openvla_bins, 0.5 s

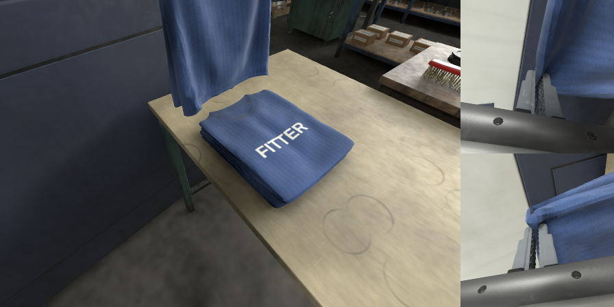R 76 -427 413, -62 -25 74, 27 83 50, 7. L -75 -322 322, -63 -25 74, 27 82 50, 7. Base. Head 0 49. Camera 1257, 0 -66 -75

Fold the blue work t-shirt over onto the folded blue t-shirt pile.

126 111 164 150 121 150 15 120 105 169 149 124 149 15 128 128 128 128 128
